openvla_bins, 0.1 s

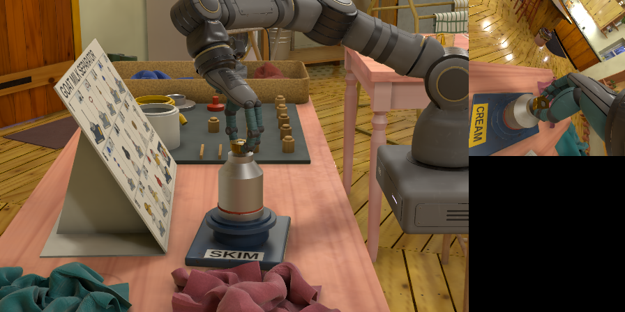R 12 -21 1206, 0 95 31, 59 25 -77, 25, tips 12 20 104, 18 57 105, 4 57 104. Base. Camera 1343, 0 -95 -31

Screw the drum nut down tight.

128 128 128 129 168 141 32 128 128 128 128 128 128 128 128 128 128 128 128
